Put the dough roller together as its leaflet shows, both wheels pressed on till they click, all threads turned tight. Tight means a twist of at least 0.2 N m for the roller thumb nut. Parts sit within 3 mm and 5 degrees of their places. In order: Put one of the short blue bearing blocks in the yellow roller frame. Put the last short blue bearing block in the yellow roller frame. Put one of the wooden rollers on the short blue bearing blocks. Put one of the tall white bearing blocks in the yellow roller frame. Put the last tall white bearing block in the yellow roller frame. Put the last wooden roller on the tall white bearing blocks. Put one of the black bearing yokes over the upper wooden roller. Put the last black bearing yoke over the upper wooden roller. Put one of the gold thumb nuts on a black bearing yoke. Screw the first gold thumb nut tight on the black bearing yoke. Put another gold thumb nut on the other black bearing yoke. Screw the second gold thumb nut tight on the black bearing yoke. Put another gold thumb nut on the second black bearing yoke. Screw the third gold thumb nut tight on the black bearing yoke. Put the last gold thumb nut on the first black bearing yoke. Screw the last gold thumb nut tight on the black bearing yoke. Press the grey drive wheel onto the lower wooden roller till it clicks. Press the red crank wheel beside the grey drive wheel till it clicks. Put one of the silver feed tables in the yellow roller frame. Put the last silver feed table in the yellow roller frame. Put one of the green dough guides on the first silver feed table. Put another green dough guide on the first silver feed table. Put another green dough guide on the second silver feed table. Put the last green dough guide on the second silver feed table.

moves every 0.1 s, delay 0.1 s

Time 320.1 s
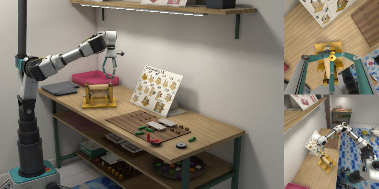C517 R442663885497600499453498412020t500485699i515508699m486509699e429589795

R494513524501487498500
R497522511e503512508
R498525504t500508498i489493496m509493497e504511504
R498519501
R498511500i488492496
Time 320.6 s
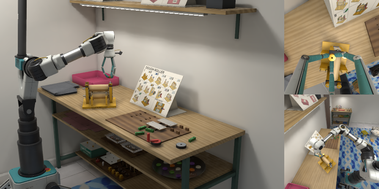C517 R440667896499600499470499405020t500485699i515509699m486509699e429592805

Rm510494496
hold
R499501500
hold
hold
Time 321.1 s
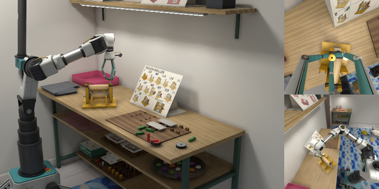C517 R440670896499600500470500405020t500485700i515509699m485508699e429593805

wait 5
R498502500
R497504500
R497505500
hold
R498502500
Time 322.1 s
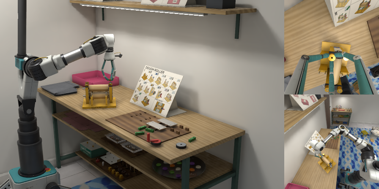C517 R440671896499600500470500405020t500485700i515509699m485508699e429593805

R498502500
R499503500
R499503500
hold
R498501501
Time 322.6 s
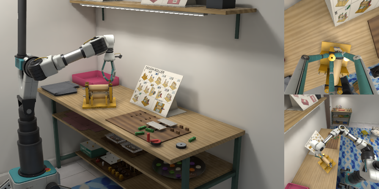C517 R440673896500600500470500405020t500485700i515509699m485508699e430594805

hold
hold
hold
R499502500
R499504500
